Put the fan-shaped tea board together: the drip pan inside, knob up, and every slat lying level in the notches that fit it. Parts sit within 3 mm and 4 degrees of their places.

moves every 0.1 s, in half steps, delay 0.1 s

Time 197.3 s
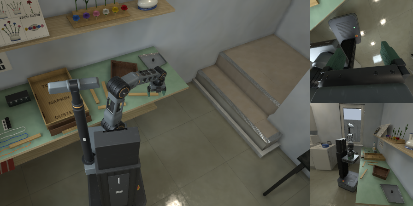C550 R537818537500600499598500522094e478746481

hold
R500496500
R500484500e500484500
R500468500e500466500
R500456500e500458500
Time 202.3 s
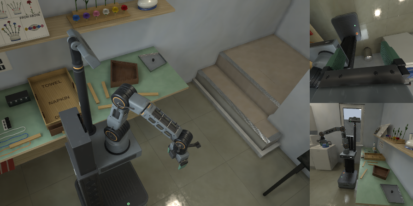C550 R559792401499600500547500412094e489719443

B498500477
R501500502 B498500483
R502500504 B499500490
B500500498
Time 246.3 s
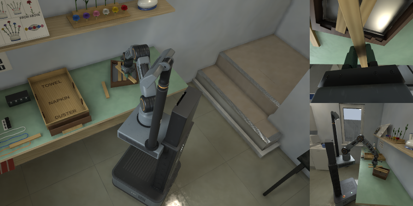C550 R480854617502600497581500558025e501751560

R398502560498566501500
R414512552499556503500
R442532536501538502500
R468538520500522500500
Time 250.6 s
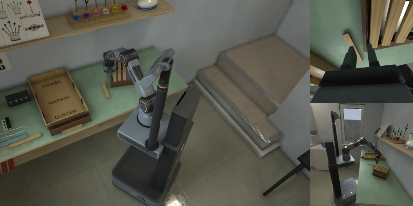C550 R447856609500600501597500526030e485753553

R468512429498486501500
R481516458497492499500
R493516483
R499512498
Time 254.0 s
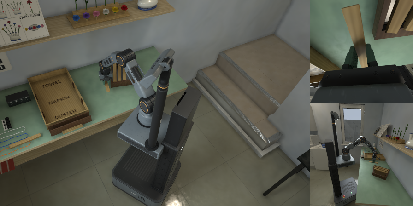C550 R445859598500600500594500533025e483752550

R586478578496512497500
R591496582496512497500
R594500583499512498500
R594500583499512498500
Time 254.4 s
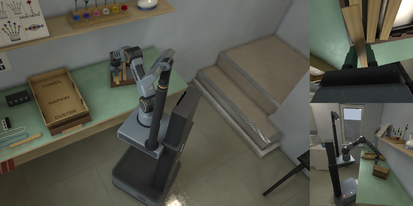C550 R464854616500600497597500524025e494751556

R592500584497512499500
R594502583497512499500
R594500583499512498500
R580510570499510498500
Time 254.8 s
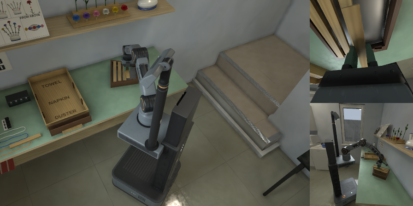C550 R485854634501600495599500515025e504758566

R556532552499506498500
R532540530499504498500
R510530510
R498514501
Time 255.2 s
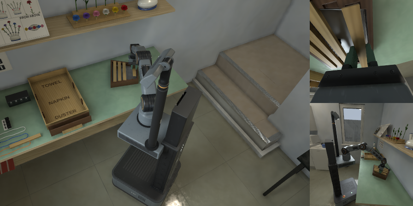C550 R497861644501600494599499510025e510771574

R497504499
hold
hold
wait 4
R502506499501500502500
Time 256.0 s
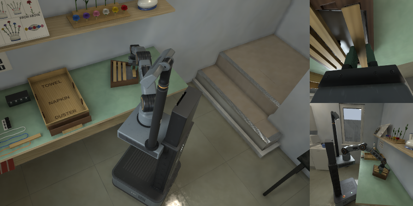C550 R496861644501600494599499511025e510771574

R501512497
R501518497
R500520500
R499514503
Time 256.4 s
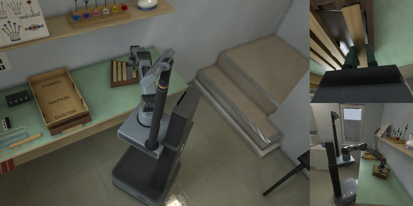C550 R496865643501600494599500511025e510773574

R500506504503500501500
R499506503505500502500
R500506500507500501500
R500506500507500501500
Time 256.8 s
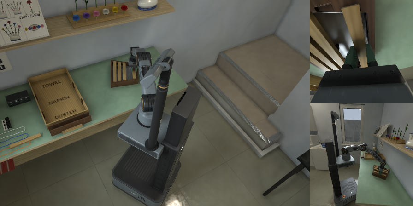C550 R496866644500600497599500511025e510772574

R499506498507500501500
hold
hold
hold
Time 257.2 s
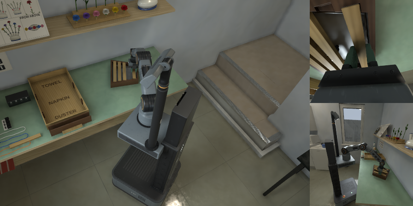C550 R496867644500600501599500511025e510771574

hold
R502502499500500500510
R500502500500500500505
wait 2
R500500500
hold
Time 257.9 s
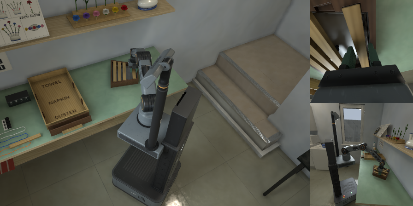C550 R496868644500600501599500511030e510771574

R500498500
R500482500
R495464496
R477450479500492500500
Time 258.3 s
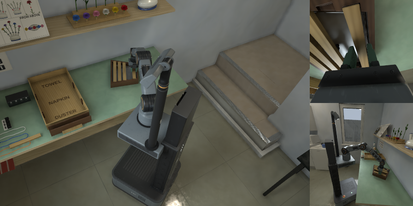C550 R496865643500600501599500511030e510770573

R454448457500482500500
R431466437500474500500
R414488422500468500500
R409500418499466498500
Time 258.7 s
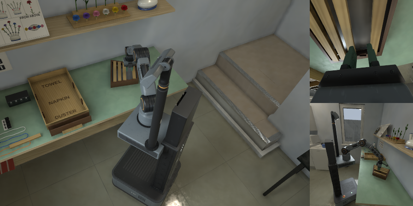C550 R484856632500600501597500526030e506759567

R410500415499466498500
R411500417498466501500
R411500417498466501500
R411500417498466501500
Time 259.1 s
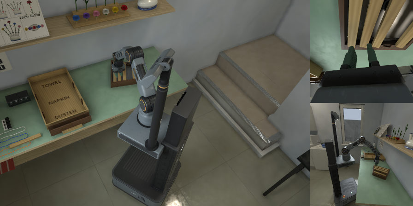C550 R464856614500600501586500551030e496752558

R410500415498466501500
R409500418500468500500
R408500416500466500500
R410500415498466501500
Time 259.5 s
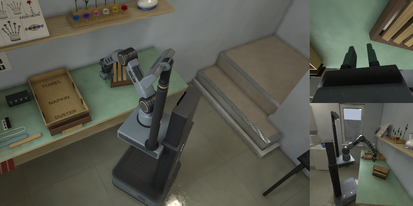C550 R441856593500600501568499574030e483749546

R411500417498466501500
R408500416500466500500
R408500416500466500500
R408500416498466501500
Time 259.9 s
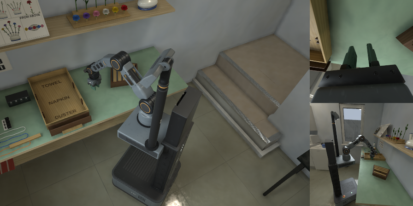C550 R423856576500600501549499587030e476750539

R411500417498466501500
R411500417498466501500
R411500417498466501500
R409500418500466500500
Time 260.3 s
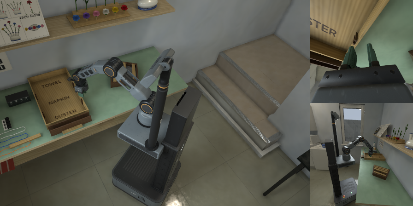C550 R400856555500600500521500598030e463757527

R410500419500466500500
R416500423499468503500
R428500432499472503500
R452500454500480500500
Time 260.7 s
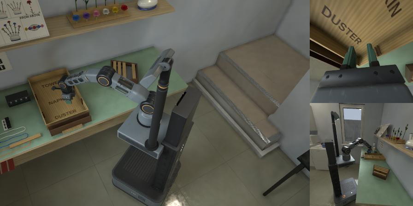C550 R382856538500600500496500600030e455768519

R473500476500490500500
R489500492
hold
hold
